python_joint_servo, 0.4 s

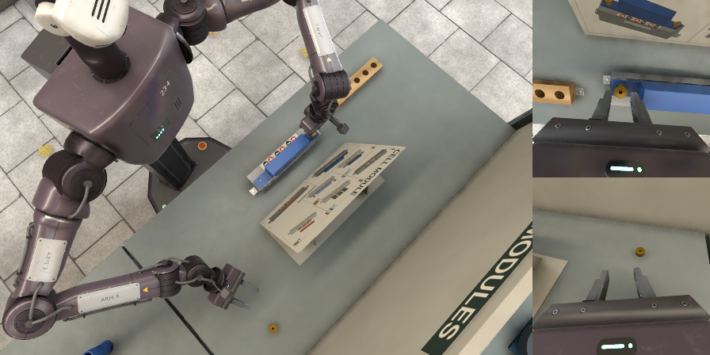R joints 30 77 -69 118 2 -40 -97, 522 -296 908, 79 0 -62, 1 -100 1, 42. L joints 84 58 -96 105 -80 -6 -61, 447 268 919, 0 0 -100, -31 -95 0, 32. Torso joints 777. Base. Camera 520 -192 1976, -12 22 -97, 88 48 0
right.servo_j([0.528, 1.336, -1.206, 2.056, 0.030, -0.701, -1.693])
right.gripper.move(0.042)
left.servo_j([1.466, 1.004, -1.684, 1.825, -1.389, -0.108, -1.070])
left.gripper.move(0.032)
torso.move(0.777)
base.move(0.000, 0.000, 0.000)

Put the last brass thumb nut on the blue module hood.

right.servo_j([0.601, 1.106, -1.136, 1.764, -0.061, -0.843, -1.574])
left.servo_j([1.468, 0.985, -1.770, 1.798, -1.305, -0.121, -1.001])
